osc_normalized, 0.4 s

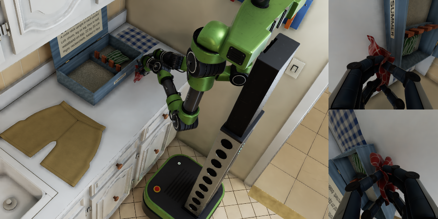R 519 -110 137, 49 -7 -87, -85 18 -50, 0, tips 0 -7 142, 12 7 144, -12 8 145. L 534 -39 136, 46 -21 -86, 86 -15 50, 0, tips 0 5 142, 12 -7 144, -12 -7 145. Base. Camera -259 1169 1539, 28 -58 -77, -79 -59 15

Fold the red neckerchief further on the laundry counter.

[-0.069, 0.032, -0.146, 0.000, 0.000, 0.000, 1.00, 0.000, 0.000, 0.000, 0.000, 0.000, 0.000, 0.000, 0.000, 0.000, -0.069, 0.030, -0.140, 0.000, 0.000, 0.000, 0.99, 0.000, 0.000, 0.000, 0.000, 0.000, 0.000, 0.000, 0.000, 0.000, 0.000, 0.000, 0.000]
